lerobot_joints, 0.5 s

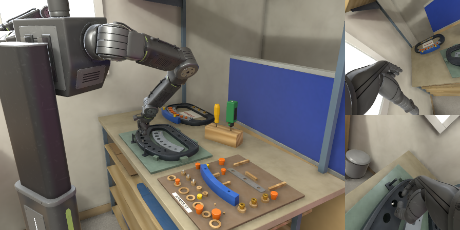R joints 75 18 -132 91 15 -19 74, 433 5 68, 0 0 -100, 49 87 0, 7, tips 14 25 91, 15 53 91, 5 37 63, -8 34 56, -18 33 50. L joints -66 79 94 128 86 -81 27, 383 402 488, 0 0 -100, -100 0 0, 81, tips 13 10 103, 18 -89 104, 3 -90 105, -11 -90 102, -24 -88 86. Torso joints 890. Base. Camera -530 -805 609, 79 52 -33, 54 -84 -2
{"right_j1.pos": 75.4, "right_j2.pos": 18.1, "right_j3.pos": -131.7, "right_j4.pos": 90.8, "right_j5.pos": 15.4, "right_j6.pos": -19.3, "right_j7.pos": 73.8, "right_grip.pos": 8, "right_thumb_x.pos": 14.3, "right_thumb_y.pos": 25.4, "right_thumb_z.pos": 90.6, "right_index_x.pos": 15.0, "right_index_y.pos": 52.9, "right_index_z.pos": 91.1, "right_middle_x.pos": 4.9, "right_middle_y.pos": 36.6, "right_middle_z.pos": 62.8, "right_ring_x.pos": -8.3, "right_ring_y.pos": 33.6, "right_ring_z.pos": 55.7, "right_little_x.pos": -18.0, "right_little_y.pos": 32.7, "right_little_z.pos": 50.2, "left_j1.pos": -66.3, "left_j2.pos": 78.5, "left_j3.pos": 94.2, "left_j4.pos": 127.9, "left_j5.pos": 86.5, "left_j6.pos": -81.0, "left_j7.pos": 26.9, "left_grip.pos": 100, "left_thumb_x.pos": 12.7, "left_thumb_y.pos": 10.4, "left_thumb_z.pos": 103.3, "left_index_x.pos": 17.7, "left_index_y.pos": -89.1, "left_index_z.pos": 104.2, "left_middle_x.pos": 3.3, "left_middle_y.pos": -89.6, "left_middle_z.pos": 105.2, "left_ring_x.pos": -10.5, "left_ring_y.pos": -90.1, "left_ring_z.pos": 102.1, "left_little_x.pos": -23.6, "left_little_y.pos": -87.9, "left_little_z.pos": 85.7, "t1.pos": 890.1, "forward.pos": 0.0, "left.pos": 0.0, "turn_left.pos": 0.0}

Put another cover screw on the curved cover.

{"right_j1.pos": 73.8, "right_j2.pos": 17.9, "right_j3.pos": -131.3, "right_j4.pos": 89.1, "right_j5.pos": 14.6, "right_j6.pos": -18.8, "right_j7.pos": 73.6, "right_grip.pos": 9, "right_thumb_x.pos": 14.2, "right_thumb_y.pos": 24.6, "right_thumb_z.pos": 90.4, "right_index_x.pos": 14.9, "right_index_y.pos": 53.1, "right_index_z.pos": 91.1, "right_middle_x.pos": 4.8, "right_middle_y.pos": 36.6, "right_middle_z.pos": 62.9, "right_ring_x.pos": -8.6, "right_ring_y.pos": 33.6, "right_ring_z.pos": 56.1, "right_little_x.pos": -17.5, "right_little_y.pos": 32.6, "right_little_z.pos": 50.7, "left_j1.pos": -66.3, "left_j2.pos": 78.5, "left_j3.pos": 94.2, "left_j4.pos": 127.9, "left_j5.pos": 86.5, "left_j6.pos": -81.0, "left_j7.pos": 26.9, "left_grip.pos": 100, "left_thumb_x.pos": 12.7, "left_thumb_y.pos": 10.4, "left_thumb_z.pos": 103.3, "left_index_x.pos": 17.7, "left_index_y.pos": -89.1, "left_index_z.pos": 104.2, "left_middle_x.pos": 3.3, "left_middle_y.pos": -89.5, "left_middle_z.pos": 105.2, "left_ring_x.pos": -10.5, "left_ring_y.pos": -90.1, "left_ring_z.pos": 102.1, "left_little_x.pos": -23.6, "left_little_y.pos": -87.9, "left_little_z.pos": 85.7, "t1.pos": 890.1, "forward.pos": -0.1, "left.pos": -0.1, "turn_left.pos": 0.0}
